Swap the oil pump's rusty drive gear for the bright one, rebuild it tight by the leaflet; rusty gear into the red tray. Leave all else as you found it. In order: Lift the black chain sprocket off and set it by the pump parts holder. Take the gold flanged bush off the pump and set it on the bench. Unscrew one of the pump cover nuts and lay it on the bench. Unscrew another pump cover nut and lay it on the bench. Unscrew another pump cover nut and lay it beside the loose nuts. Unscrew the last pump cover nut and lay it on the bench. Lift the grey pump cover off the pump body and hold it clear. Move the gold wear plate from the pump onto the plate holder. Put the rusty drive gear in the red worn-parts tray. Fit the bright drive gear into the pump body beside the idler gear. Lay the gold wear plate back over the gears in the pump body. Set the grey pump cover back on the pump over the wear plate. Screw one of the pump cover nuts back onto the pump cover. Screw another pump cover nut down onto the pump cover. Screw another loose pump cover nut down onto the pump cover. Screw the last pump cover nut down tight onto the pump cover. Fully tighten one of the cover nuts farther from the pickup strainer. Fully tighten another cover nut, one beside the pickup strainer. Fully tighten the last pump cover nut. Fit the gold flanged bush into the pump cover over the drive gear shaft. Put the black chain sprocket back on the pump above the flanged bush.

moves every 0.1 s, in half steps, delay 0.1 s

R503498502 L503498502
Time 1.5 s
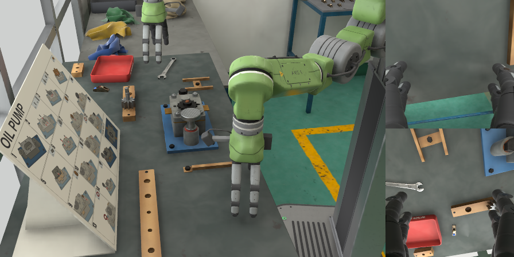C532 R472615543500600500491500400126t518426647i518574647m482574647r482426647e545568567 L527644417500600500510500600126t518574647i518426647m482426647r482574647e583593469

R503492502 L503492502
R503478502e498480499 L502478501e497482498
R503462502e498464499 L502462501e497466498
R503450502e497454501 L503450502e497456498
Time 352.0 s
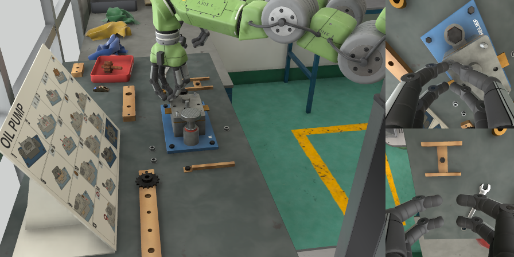C532 R497623569500600500401500487018t518483631i518517630m482517630r482483630e564584537 L485628495500600500594500465002t519509647i518491647m482493647r482507647e552564456

L504502498500496500500t500496498i500509497m500507497r500493497
Lt500496497i500511496m500508495r500491495
Lt500494497i500513495m500511495r500489495
L504502498498504499500i500512495r500489495
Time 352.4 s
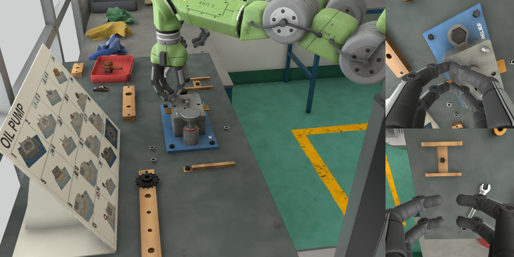C532 R497623569500600500401500487018t518483631i518517630m482517630r482483630e564584537 L485628495499600500594501467000t519507646i518493647m482494646r482506646e552564456

L504502498498514499500t500493498i500513495m500512495r500488495
L498502503500552500500t500492497i500515494m500513494r500487494
L493502507500594500500t499491496i500516493m500515493r500485493
L492504509500616500500i500517491m500516492r500484492
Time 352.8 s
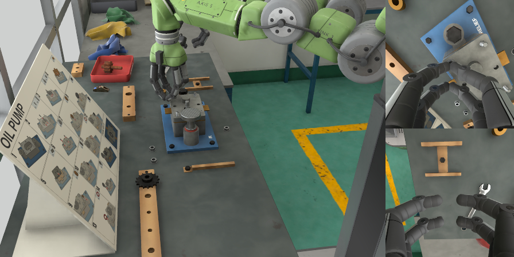C532 R497623569500600500401500487018t518483631i518517630m482517630r482483630e564584537 L484628496500600500584500445000t519507646i518494647m482494647r482505647e552564456

L494504513500622500500t500489495i500518491m500517492r500483492
L497504515499622502500i500520490m500518491r500482491
L500504514499622502500t500488494i500521489m500519490r500481490
L504504515499620502500t499487493i500522488m500521489r500479489
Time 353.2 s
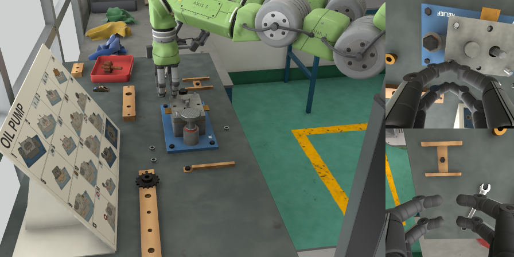C532 R497623569500600500401500487018t518483631i518517630m482517630r482483630e564584537 L482628499500600500512500401000t519507646i518494647m482495647r482505647e549566458

L507504514500622500500t499486493i500523487m500522488r500478488
L511504512500622500500t500485492i500524486m500523487r500477487
L512504511499614502500t500484492i500526485m500524486r500476486
L508504506499572502500
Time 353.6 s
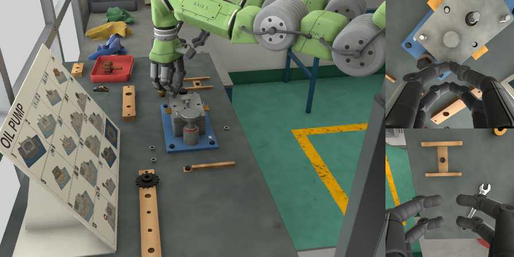C532 R497623569500600500401500487018t518483631i518517630m482517630r482483630e564584537 L484628503500600500425500433000t519506646i518493647m482495646r482505647e549570461

L504504501500528500500t499483491i500528484m500526485r500474485
Lt499482490i500529483m500527484r500473484
Lt500481489i500530481m500528482r500472482
L501500498500500500500t500480489i500531481m500529482r500471482
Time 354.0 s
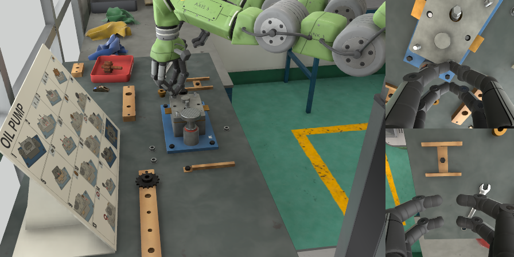C532 R497623569500600500401500487018t518483631i518517630m482517630r482483630e564584537 L484628503500600500418500442000t519506646i518493647m482495646r482505646e549571461

Lt500479488i500532479m500530480r500470480
Li500533479m500531480r500469480
hold
L504498498500500500500
hold
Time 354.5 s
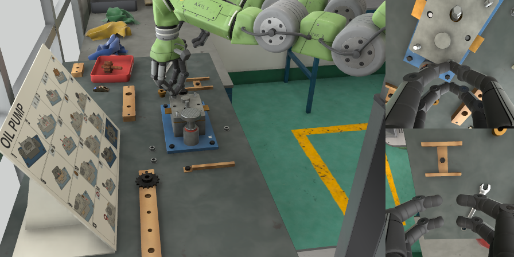C532 R497623569500600500401500487018t518483631i518517630m482517630r482483630e564584537 L484628503501600499419500442000t519507646i518494647m482495646r482505646e549570461

Lm500530480r500470480
Li500533478
Lm500529480r500471480
Lt500482489i500529481m500524483r500476483
Lt500493496i500513492m500508493r500492493
Lt500506499i500496498m500490499r500510499
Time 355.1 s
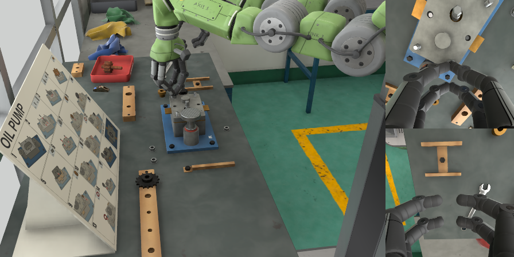C532 R497623569500600500401500487018t518483631i518517630m482517630r482483630e564584537 L484628503501600499418500442000t519507646i518494647m482495645r482505645e549571461

Lt500509501i500490500m500485502r500516502
Lt500510501i500489500
Lt500506501i500492501m500491502r500509502
L501498498m500498500r500502500
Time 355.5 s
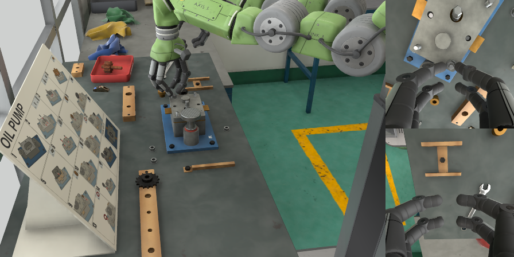C532 R497623569500600500401500487018t518483631i518517630m482517630r482483630e564584537 L484628503501600499418500442014t519515646i518485646m482482646r482518647e549571461

Lr500499500
Lm500501500
L502498497502502501500t500501500i500498500
L502492497
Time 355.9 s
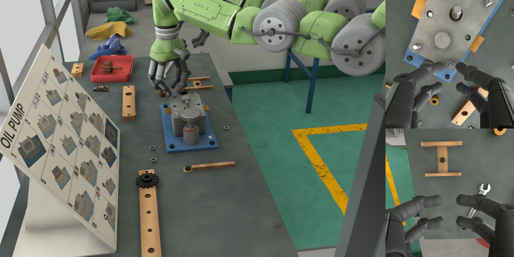C532 R497623569500600500401500487018t518483631i518517630m482517630r482483630e564584537 L484628503501600499418500442016t519516646i518484646m482481646r482519647e549570461

L502484497i500499500
L501474488501496503500
L498470474500488500500
L493472457500476500500
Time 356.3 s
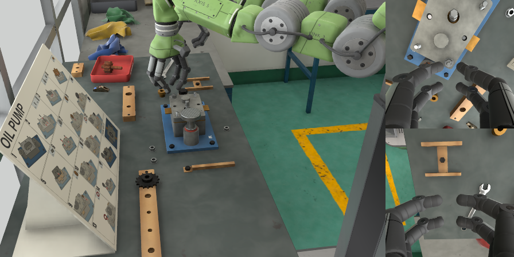C532 R497623569500600500401500487018t518483631i518517630m482517630r482483630e564584537 L484624502499600500419500441019t519517646i518483646m482481646r482518647e549570461

L488478436500464500500m500501500r500499500
L486488421500456500500
L483496411500452500500
L482500408500450500500
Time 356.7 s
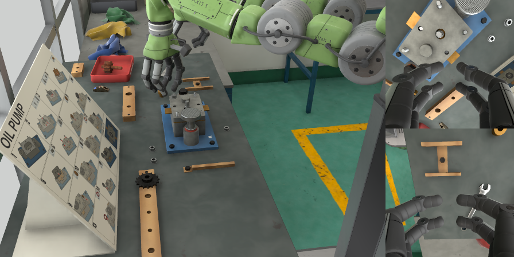C532 R497623569500600500401500487018t518483631i518517630m482517630r482483630e564584537 L480621485499600500442500418019t519517646i518483646m482482646r482518647e550569452

L482500408500448500500
L482502408498448499500
L482502408498448499500
L483502411500450500500
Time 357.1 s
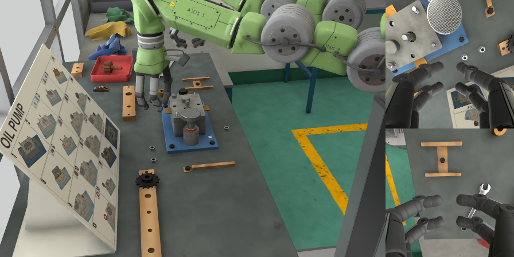C532 R497623569500600500401500487018t518483631i518517630m482517630r482483630e564584537 L475621466500600500477500403019t519517646i518483646m482482646r482518647e549569443

L483504414500452500500
L487516423500458500500
L488530439500466500500
L494552459500478500500
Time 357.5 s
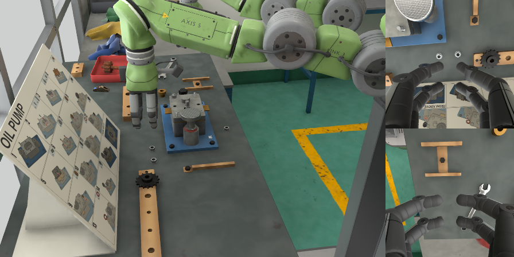C532 R497623569500600500401500487018t518483631i518517630m482517630r482483630e564584537 L472624452500600501505501400019t519517646i518483646m482482646r482518647e548569437

L497566479499488502500
L503568492
L504560498
L503538499
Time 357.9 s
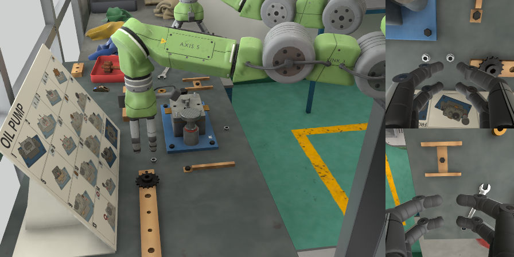C532 R497623569500600500401500487018t518483631i518517630m482517630r482483630e564584537 L471639448500600500514500401019t519517646i518483646m482482646r482518647e548576434

L503516499
L504502498
Le496522499
Le494520501
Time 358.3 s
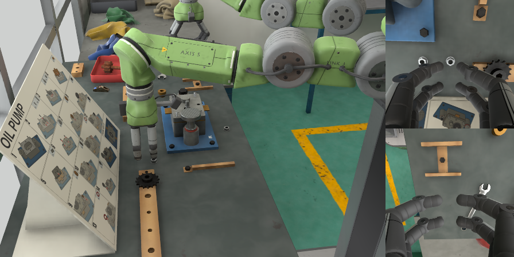C532 R497623569500600500401500487018t518483631i518517630m482517630r482483630e564584537 L471641448500600500513500401019t519517646i518483646m482482646r482518647e548577434

hold
hold
L503502499
L501508498
L501514498
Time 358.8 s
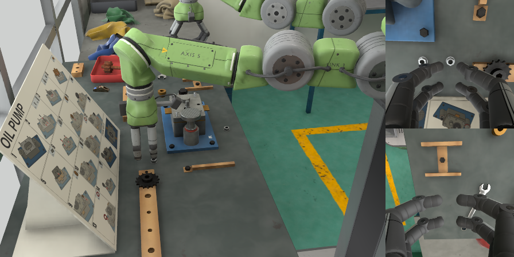C532 R497623569500600500401500487018t518483631i518517630m482517630r482483630e564584537 L471641448500600500513500401019t519517646i518483646m482482646r482518647e548579434

L501516498
L503518499
L503516499
L503510499
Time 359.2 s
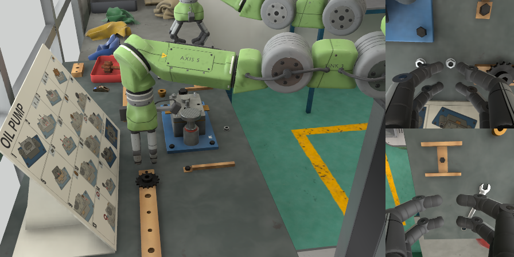C532 R497623569500600500401500487018t518483631i518517630m482517630r482483630e564584537 L471646448500600500513500401019t519517646i518483646m482482646r482518647e548581434

hold
Le494510501
Lt500497500i500503500m500503500r500497500
L502498497t500496500i500505500m500505500r500495500
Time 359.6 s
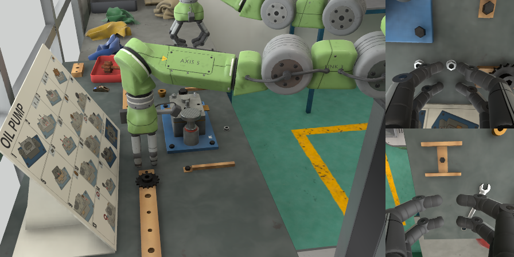C532 R497623569500600500401500487018t518483631i518517630m482517630r482483630e564584537 L471647448500600500513500401019t519517646i518483646m482482646r482517647e548581434

Lt500496500r500495500
Lt500496500i500505500m500505500r500495500
Lt500496500i500505500m500505500r500495500
Lt500498500i500501500m500505500r500495500
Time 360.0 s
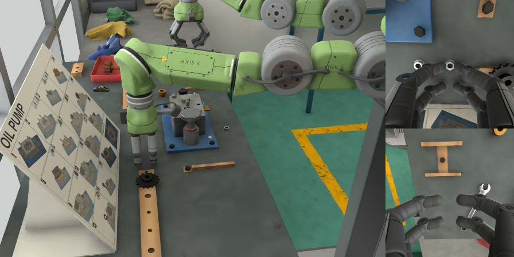C532 R497623569500600500401500487018t518483631i518517630m482517630r482483630e564584537 L471647448500600500513500401010t519513646i518487647m482487646r482513647e548581434

Lt500501500m500505500r500495500
Lm500505500r500495500
Lt500498499i500502499m500501499r500499499
Lt500491497i500512495m500510495r500490495
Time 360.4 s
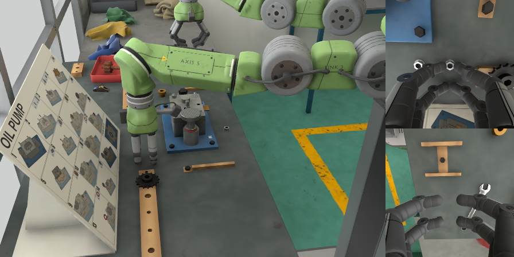C532 R497623569500600500401500487018t518483631i518517630m482517630r482483630e564584537 L471647448500600500513500401010t519514647i518487647m482493647r482507647e548581434

Lt500484493i500522490m500518489r500481489
Lt500483492i500524488m500520488r500479488
Lt500490496i500514494m500514493r500486493
Lt500491496i500513494m500515493r500485492
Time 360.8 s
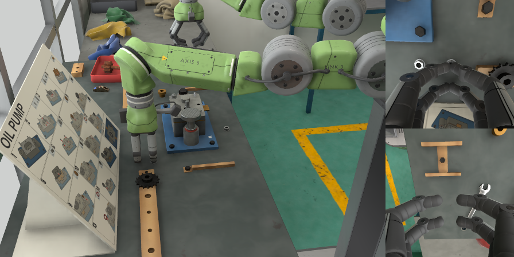C532 R497623569500600500401500487018t518483631i518517630m482517630r482483630e564584537 L471646448500600500513500401000t519507645i518493644m482495645r482505645e547581434

Li500515493m500516492r500483491
Lt500490495i500516492m500517491r500482491
Lt500489494i500517491m500519490r500481490
L504502498t500488494i500518490m500520489r500480489
L504496498t500487493i500519489m500521488r500479488
L504486498t500486493i500521489m500522488r500478487
L503464499500500500500
L503444499e494482501
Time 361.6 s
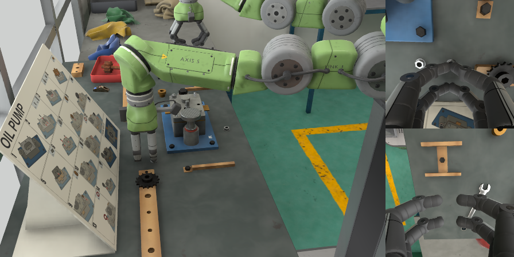C532 R497623569500600500401500487018t518483631i518517630m482517630r482483630e564584537 L471643448500600500513500401000t519508645i518494645m482495645r482505645e548580434

L503424499500502500500
L505416503500504500500
L510418517501506498500
L520434531501508498500
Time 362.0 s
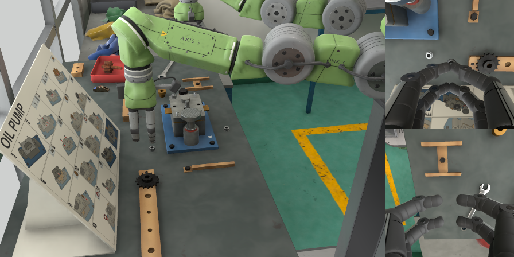C532 R497623569500600500401500487018t518483631i518517630m482517630r482483630e564584537 L472627450499600500511500401000t519508645i518494645m482495645r482505645e548573435

L531456550500508500500
L541478569498508499500
L545492579499508497500
L544500578501508498500
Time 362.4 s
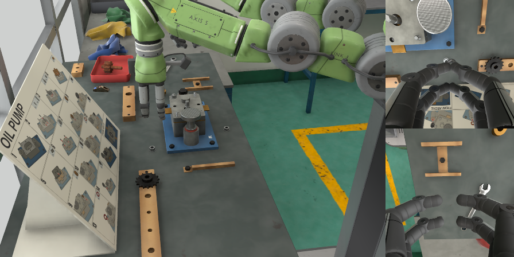C532 R497623569500600500401500487018t518483631i518517630m482517630r482483630e564584537 L478621461500600499505499400000t519508645i518494645m482495645r482505645e551571439

L538508565501506498500
L529512546500504500500
L518518527
L509516511503502499500
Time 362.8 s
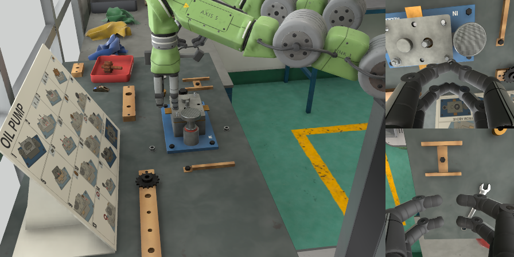C532 R497623569500600500401500487018t518483631i518517630m482517630r482483630e564584537 L485623474500600499501499400000t519508645i518494645m482495645r482505645e555572445

hold
L504502498
hold
hold
L503500499
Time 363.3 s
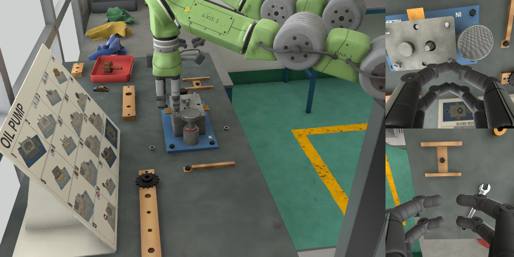C532 R497623569500600500401500487018t518483631i518517630m482517630r482483630e564584537 L485625475500600500501500400000t519508645i518494645m482495645r482505645e556573445

L502502501
L503502499
L503502499
L502504497
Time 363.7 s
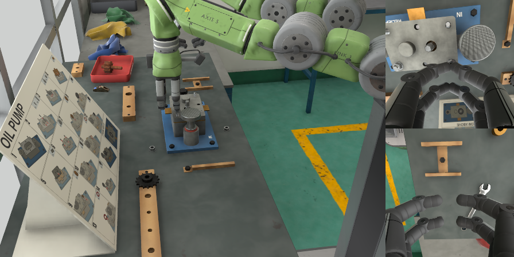C532 R497623569500600500401500487018t518483631i518517630m482517630r482483630e564584537 L485626475500600500501500400000t519508645i518494645m482495645r482505645e556573445

L502504497
L504504498
L503504499
L503506499
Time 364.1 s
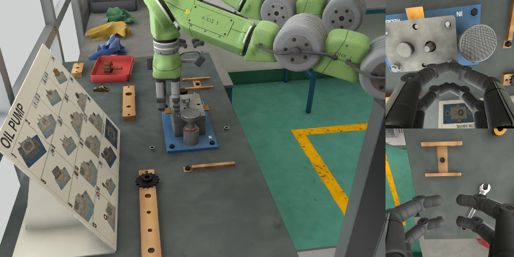C532 R497623569500600500401500487018t518483631i518517630m482517630r482483630e564584537 L485627475500600500501500400000t519508645i518494645m482495645r482505645e556574445

L502504497499500502500
L502504497
hold
hold
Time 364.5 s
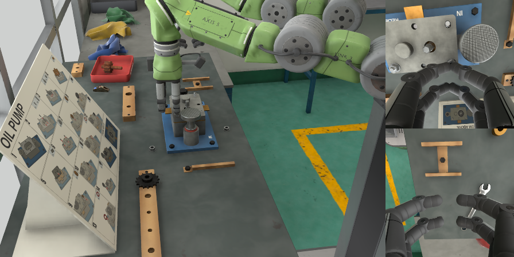C532 R497623569500600500401500487018t518483631i518517630m482517630r482483630e564584537 L485627475499600500501500400000t519508645i518494645m482495645r482505645e556574445

hold
L504502505500542500500t499482490i500524485m500526484r500474484
L507502512500584500500i500525484r500473483
L510502514500604500500m500527483
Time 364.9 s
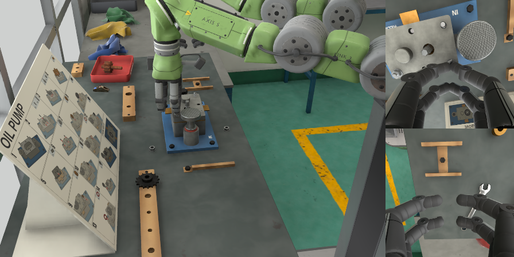C532 R497623569500600500401500487018t518483631i518517630m482517630r482483630e564584537 L485627476500600500481500402000t519508645i518494645m482495645r482505645e556575446

L511502512500606500500
L513502509500606500500
L514500507500598500500t500482490
L509500501500562500500t500487493i500519489m500519489r500480488
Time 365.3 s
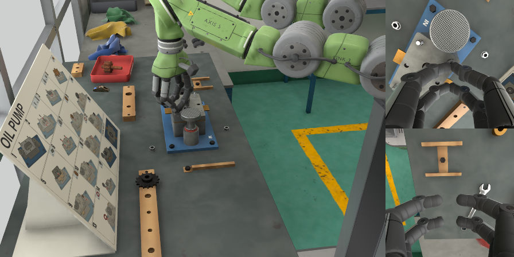C532 R497623569500600500401500487018t518483631i518517630m482517630r482483630e564584537 L488627479500600500419500442000t519508645i518494645m482495645r482505645e556578447

L502498497500514500500t500496498i500505497m500505497r500495497
L496498492500460500500t500503501i500495501m500494501r500506501
L491498489502420501500t500505502i500494502m500493502r500507502
L490498486502400501500i500493502
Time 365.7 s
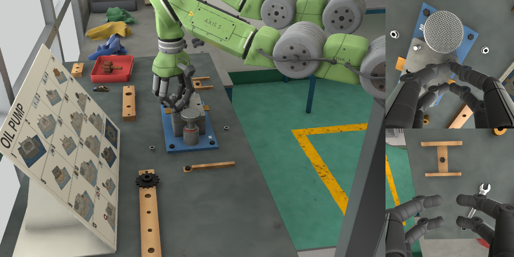C532 R497623569500600500401500487018t518483631i518517630m482517630r482483630e564584537 L487627478500600499421500439000t519508645i518492645m482492645r482507645e557579447

L494498484500398500500t500500501i500500501m500501501r500499501
L497498483500398500500t500496500i500504500m500504500r500495500
L500500483500404500500t500495500m500505500
L502502489500438500500t500495500i500505500m500505500r500495500
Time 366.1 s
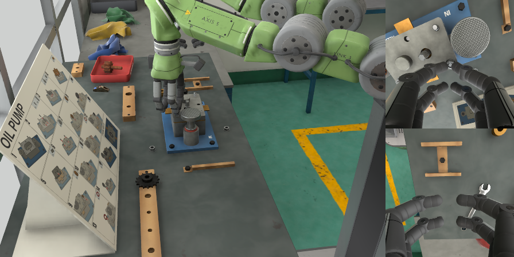C532 R497623569500600500401500487018t518483631i518517630m482517630r482483630e564584537 L485627475500600500491500400001t519508647i518491647m482492647r482507647e556573445

L503502495t500499500i500501500m500501500r500498500
Lt500492496i500514494m500513494r500486494
Lt500483491i500525486m500525486r500474485
Lt500478487i500532480m500532480r500468479
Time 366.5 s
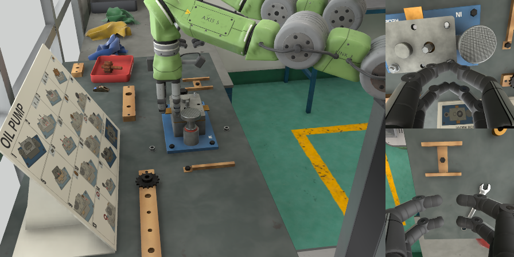C532 R497623569500600500401500487018t518483631i518517630m482517630r482483630e564584537 L485627475500600500501500400000t519506646i518493646m482494646r482505647e556573445

L503502499499504502500m500531480
L504502501499512502500
L504502505500546500500
L505502511500582500500
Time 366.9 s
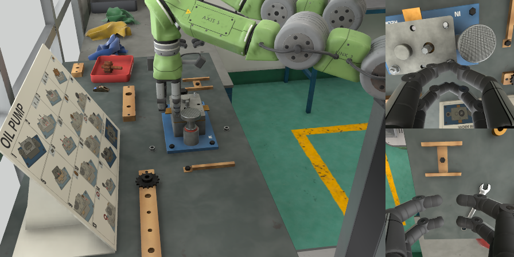C532 R497623569500600500401500487018t518483631i518517630m482517630r482483630e564584537 L485627475500600499488499401000t519506646i518493646m482495646r482504646e556573445

L508502513500602500500
L511502512500606500500
L513502509500606500500
L514502507500598500500m500530481
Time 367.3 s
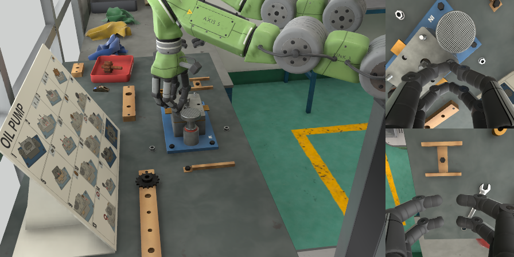C532 R497623569500600500401500487018t518483631i518517630m482517630r482483630e564584537 L487627478500600499424500435000t519506646i518493646m482495646r482504646e557577447

L509502504500562500500t500484491i500524486m500522487r500478486
L504500501502516501500t500496497i500508495m500506496r500494495
L496500495502462501500t500505500i500497500m500495500r500506500
L491500492500420500500t500506500i500495500m500493500r500507500
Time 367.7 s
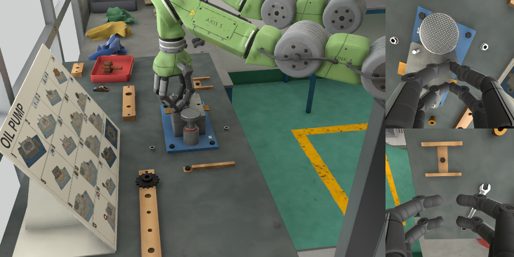C532 R497623569500600500401500487018t518483631i518517630m482517630r482483630e564584537 L488627478500600500416500446000t519507646i518492646m482494646r482506646e557578447

L492498487500402500500t500506501i500494501m500494501r500506501
L493498486502400501500t500499501i500501501m500502501r500498501
L497500483502398501500i500504501m500504501
L500500483500404500500t500495500i500505500
